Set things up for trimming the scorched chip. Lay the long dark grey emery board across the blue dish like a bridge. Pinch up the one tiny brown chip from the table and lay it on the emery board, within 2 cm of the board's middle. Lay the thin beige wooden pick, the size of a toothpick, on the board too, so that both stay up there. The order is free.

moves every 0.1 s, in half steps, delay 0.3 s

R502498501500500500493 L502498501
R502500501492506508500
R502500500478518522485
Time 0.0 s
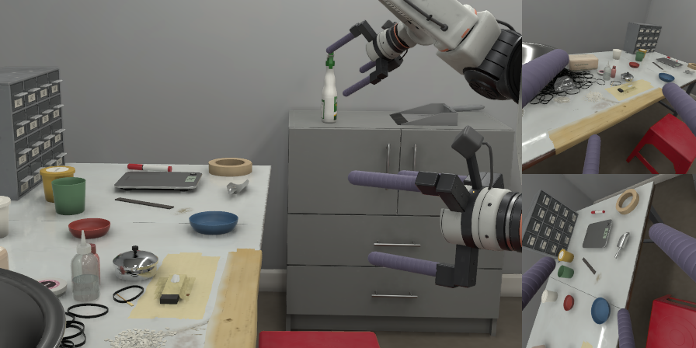C513 R553546707438550560570502571116e539475596 L536562466423507564558466574116e668513397

R502498500465528535500
R502498501455536544500
R504498501450540547493
R502498501450540549500
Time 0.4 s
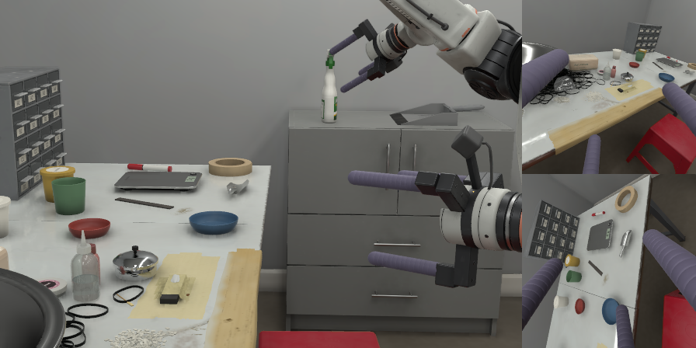C513 R552546707438549560577524560101e541474596 L536562467423507564558466574116e668513397

R502500501450540549492
R502500500448540549500
R502498500448540549500
R502498501450540549493
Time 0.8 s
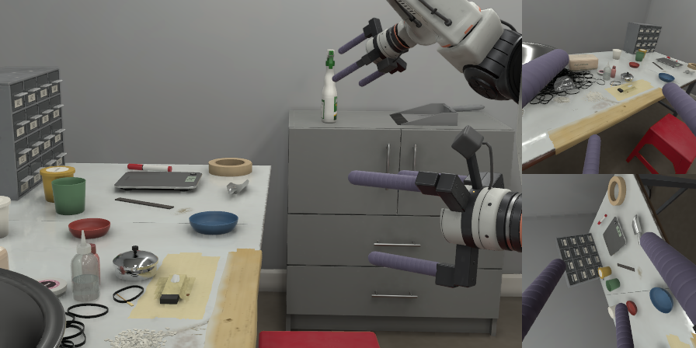C513 R553546707438550560571568517086e544469597 L536562466423507564558466574116e668513397

R502500501450540547500
R502500501450540547500
R502498501450540549492
R502498500450540549500
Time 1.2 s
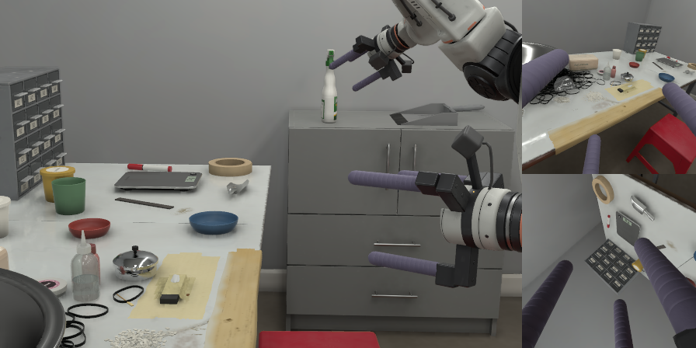C513 R553546707438550560538587468079e548465597 L536562467423507564558466574116e668513397

R502500500448540549493
R502500501448540549500
R502500501450540549500
R496502501458534539500
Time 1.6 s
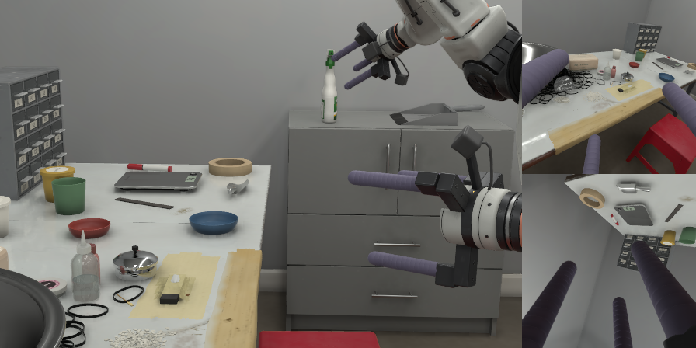C513 R553546707438550560491572431064e553461597 L536562467423507564558466574116e668513397

R484508502467526524500
R468518504473520517500
R453526503475518516500
R440532506473518517500
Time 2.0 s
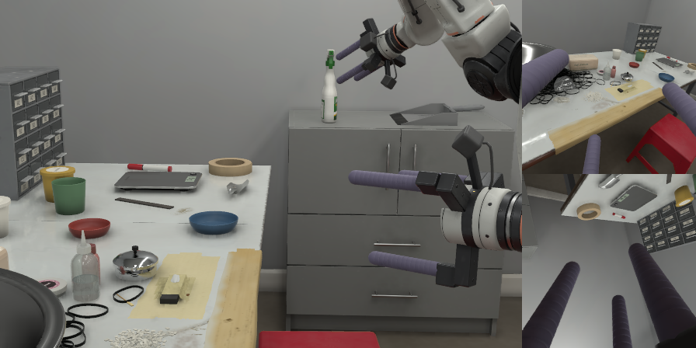C513 R551547707439551560454539420064e556458596 L536561467423507564558466574116e668513397

R430538507473518515500
R423540506475520514500
R421540507475520516500
R421542505473518517500
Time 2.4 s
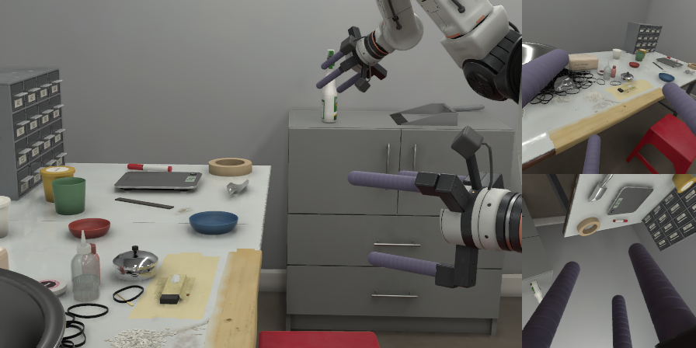C513 R537554708441556558440516422064e551462595 L536562467423507564558466574116e668513397

R423542504473518517500
R425542506475520516500
R423542506475520516500e484518520
R423542506473518517500e487516530
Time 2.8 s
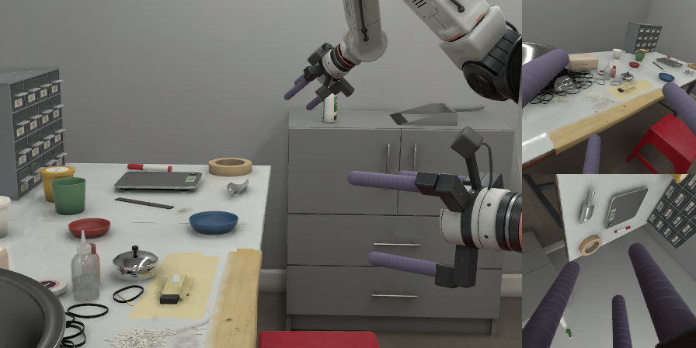C513 R519564709442560555428493431064e547466597 L536562466423507564558466574116e668513397

R423542504473518517500e490512537
R423542506475518516500e494512543
R423540506475518516500
R423542506475518516500
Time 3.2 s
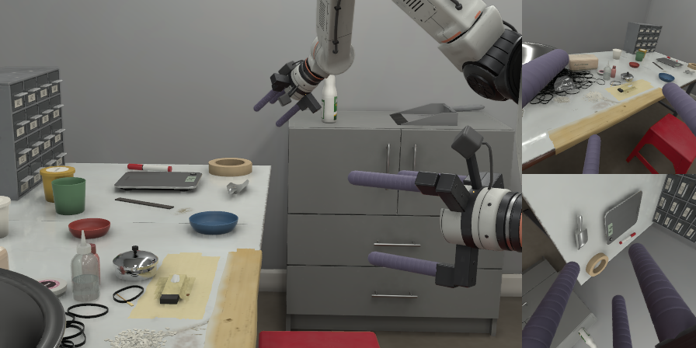C513 R501574710442564551421471447064e545469604 L536562467423507564558466574116e668513397

R423542506475518516500
R425542506473520517500
R426542508473518517500
R424544508476518518500
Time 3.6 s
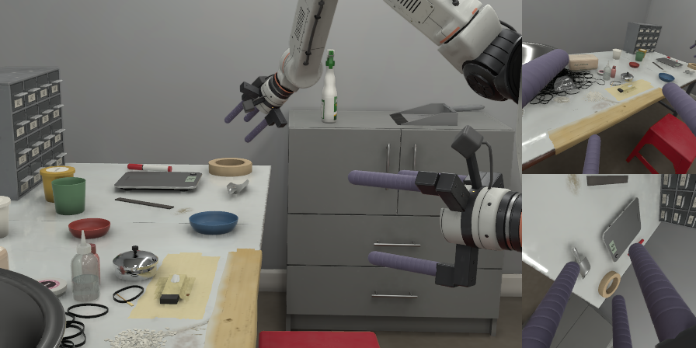C513 R483584712441566547419452466064e544473617 L536562467423507564558466574116e668513397

R426544509475518516500
R426544509475518516500
R426544509475518516500
R426548509475518516500
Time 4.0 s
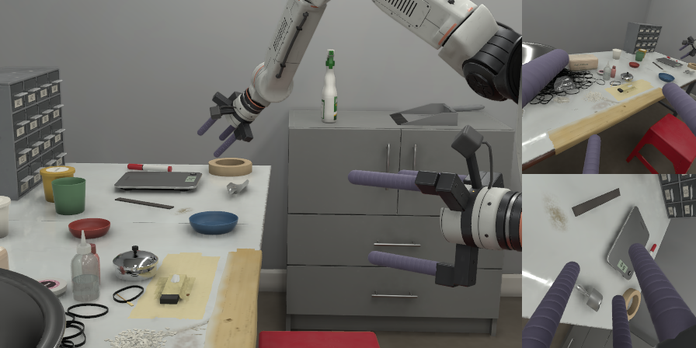C513 R465595714440568542423438489064e545480633 L536562467423507564558466574116e668513397

R429548511477516516500
R435544513479514515500
R443538512482512512500
R453532511488510509500
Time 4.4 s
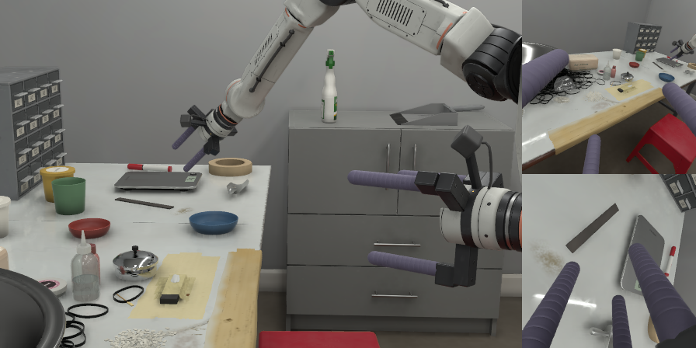C513 R450605715438568538430430511064e545491645 L536562467423507564558466574116e668513397

R462526511492506508500
R469524509493504506500
R473522508495502505500
R477518508497502505500
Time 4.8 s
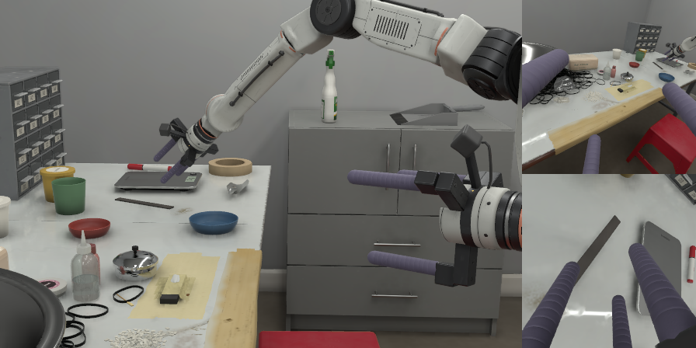C513 R436614719436567536438426527064e546512657 L536562467423507564558466574116e668513397

R481516507497502503500
R484512504
R491510506
R495504503
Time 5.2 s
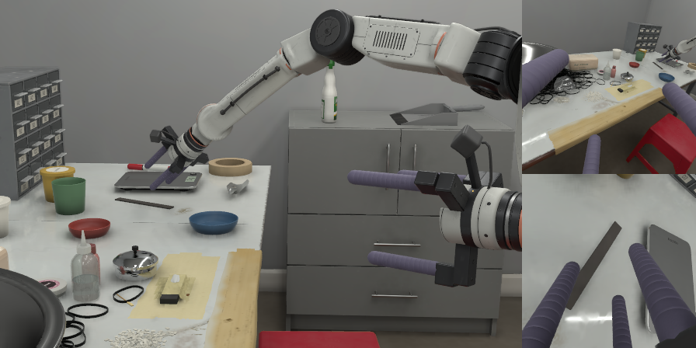C513 R430619721435567535441426532064e546524660 L536561467423507564558466574116e668513397

hold
hold
hold
hold
